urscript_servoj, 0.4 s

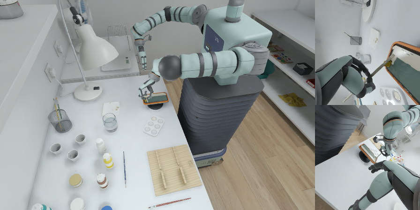R joints 40 73 -40 109 127 -74 -38, 416 -247 126, 0 0 -100, -1 100 0, 81, tips 13 -16 101, 18 94 102, 3 95 103. L joints 98 19 -105 101 96 -123 140, 448 57 98, 0 59 -81, -100 1 0, 0, tips 15 -30 90, 17 -44 91, 5 -38 54. Torso joints 229. Base. Camera 547 694 756, -17 -66 -73, -98 21 4
servoj([0.6912, 1.2790, -0.6971, 1.9014, 2.2167, -1.2943, -0.6693]) # right
rq_move(0) # right
set_thumb([0.013, -0.016, 0.101]) # right
set_index([0.018, 0.094, 0.102]) # right
set_middle([0.003, 0.095, 0.103]) # right
servoj([1.7030, 0.3341, -1.8395, 1.7582, 1.6841, -2.1531, 2.4357]) # left
rq_move(255) # left
set_thumb([0.015, -0.030, 0.090]) # left
set_index([0.017, -0.044, 0.091]) # left
set_middle([0.005, -0.038, 0.054]) # left
set_torso([0.229])
set_base([0.000, 0.000, 0.0000])

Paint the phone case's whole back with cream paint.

servoj([0.6923, 1.2789, -0.6977, 1.9027, 2.2155, -1.2941, -0.6672]) # right
set_index([0.018, 0.095, 0.102]) # right
servoj([1.8006, 0.3827, -1.8258, 1.8465, 1.7721, -2.1817, 2.4441]) # left
set_thumb([0.016, -0.033, 0.089]) # left
set_index([0.017, -0.041, 0.088]) # left
set_base([0.000, 0.000, -0.0001])
